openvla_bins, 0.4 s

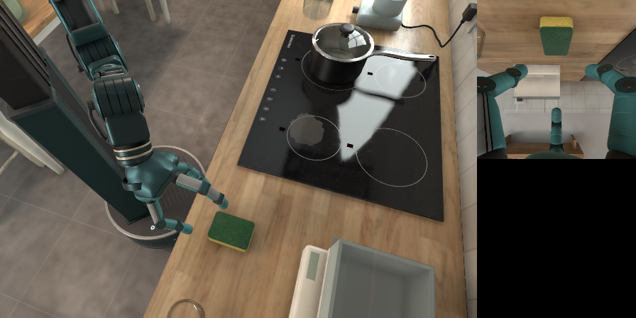R -68 88 550, 70 53 48, 59 -81 4, 94, tips 0 -55 152, 48 28 152, -48 27 153. Camera 660, -3 -50 -86

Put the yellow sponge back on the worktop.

done
